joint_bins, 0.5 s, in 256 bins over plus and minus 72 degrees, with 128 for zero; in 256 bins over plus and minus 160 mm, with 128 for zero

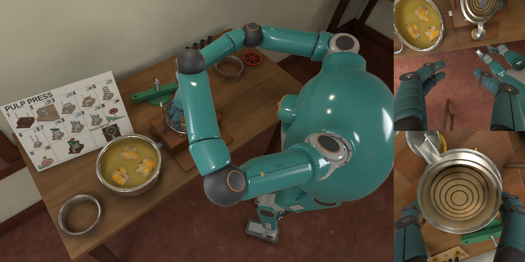R joints 103 22 -79 63 91 -84 34, 539 39 128, 0 0 -100, 88 48 0, 126, tips 0 -81 142, 12 80 143, -12 80 143. L joints 112 77 -64 103 -68 107 -75, 438 244 377, 1 0 -100, -67 -75 -1, 54, tips 0 36 146, 12 -35 147, -12 -35 147. Torso joints 452. Base. Camera 226 729 1104, 20 -52 -83, -92 -39 2

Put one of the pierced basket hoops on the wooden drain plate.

129 124 128 123 128 127 126 255 128 128 128 128 128 128 128 128 128 128 128 128 128 128 128 128 109 128 128 128 128 128 128 128 128 128 128 128 128 128
